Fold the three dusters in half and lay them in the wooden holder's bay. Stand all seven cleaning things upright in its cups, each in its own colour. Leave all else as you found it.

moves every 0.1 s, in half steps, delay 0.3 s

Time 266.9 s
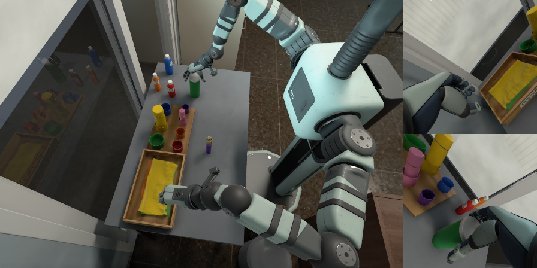C560 R491715455500600500400500508079t513493604i518583605m504587605r490587602e530600445 L476677297486599503597514480024t512479604i517442605m503442605r490442602e565629255

Rt500503502i500496501m499500500r500494500
Rt500513503i500491501m500497500r500499500
Rt500522502i499487501m500493500
Rt500495499i500503499m501500500r500499500
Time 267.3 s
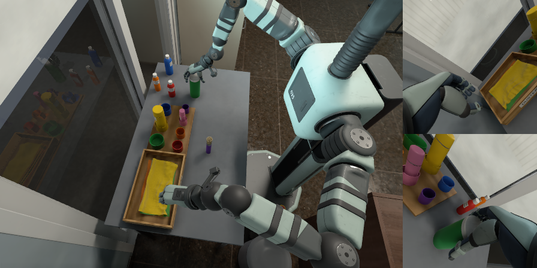C560 R491715455500600500400500508075t513495605i518581606m503584605r490581602e529601446 L476677297486599503597514480024t512479604i517442605m503442605r490442602e565629255

Rt500487498i500506499m500499500r500496500
R501498502m500496500
Rm500495500r500496500
Rm500495500r500496500
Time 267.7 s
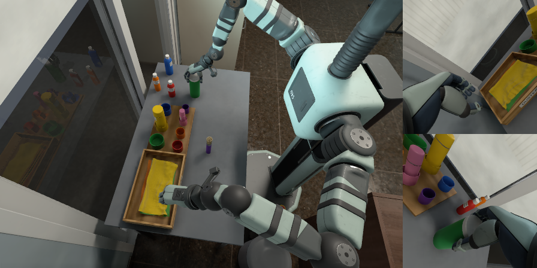C560 R491715455500600500400500508067t513499606i518578606m503581606r490579602e529601446 L476677297486599503597514480024t512479604i517442605m503442605r490442602e565629255

Rm500495500r500496500
Rm500495500r500496500
Rm500495500r499496500
Rm500495500r499495500
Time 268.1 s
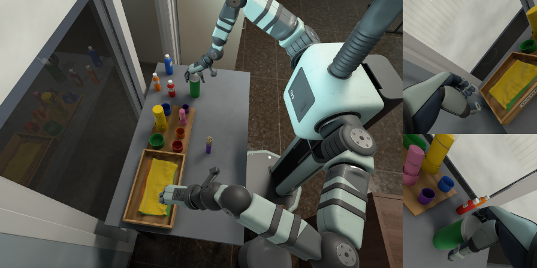C560 R491715455500600500400500508071t513493604i518579605m503574605r490574602e529600446 L476677297486599503597514480024t512479604i517442605m503442605r490442602e565629255

Rt500508502i500496501m500498500r500499500
Rt500517503i500491501m500497499
Rt500525502i500487501m500495499
Rt500519501i500490500m500493499
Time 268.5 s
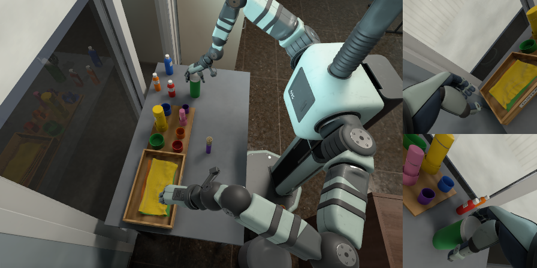C560 R491715455500600500400500508067t513495605i518579606m503570606r489570602e530600446 L476677297486599503597514480024t512479604i517442605m503442605r490442602e565629255

Ri500492500m500489498r500499500
Rt500509499i499491499m501488497
Rt500510499
Rt500512499m501489498r500499500
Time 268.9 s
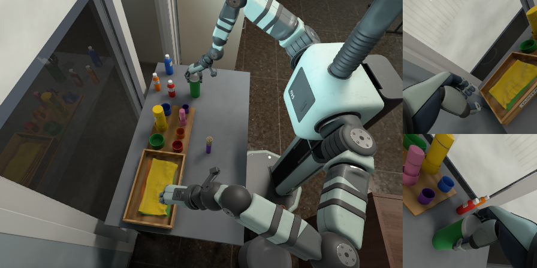C560 R491715455500600500400500508051t513508607i518572606m503572606r490571602e530600446 L477677297486599503597514480024t512479604i517442605m503442605r490442602e565629255

Rt500515498i500492499m500489498r500497500
hold
Rt500517498i500492499m500488498r500496500
Rt500519498i500491499m501488498r500496500
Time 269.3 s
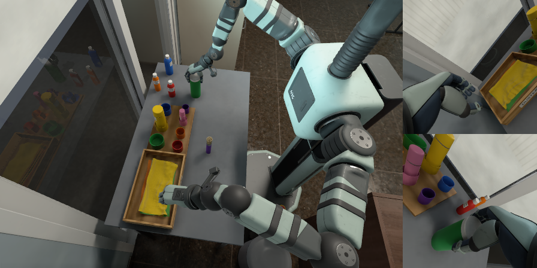C560 R491715455500600500400500508050t513506606i517569606m503569605r490569602e529601446 L476677297486599503597514480024t512479604i517442605m503442605r490442602e565629255

hold
hold
hold
R502496499
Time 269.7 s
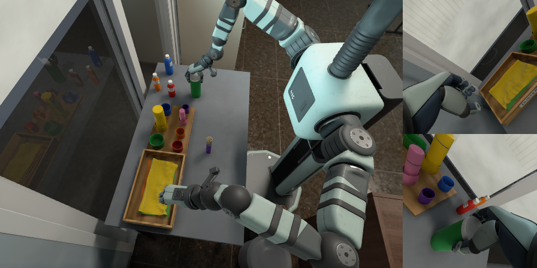C560 R491716455500600500400500508050t513506605i518568606m503568605r490564602e529601446 L476677297486599503597514480024t512479604i517442605m503442605r490442602e565629255

hold
hold
R503498501
hold
R503494501
